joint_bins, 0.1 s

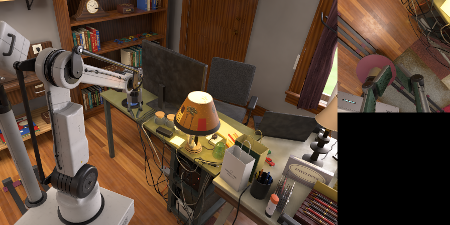R joints 0 5 121 -1 90 -31, 524 -1 295, 0 -2 -100, 52 -85 1, 10. Torso joints 266. Base. Camera -482 -559 1096, 78 28 -56, 37 -93 5

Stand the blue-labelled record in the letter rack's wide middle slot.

128 128 128 128 128 128 20 128 136 145 135
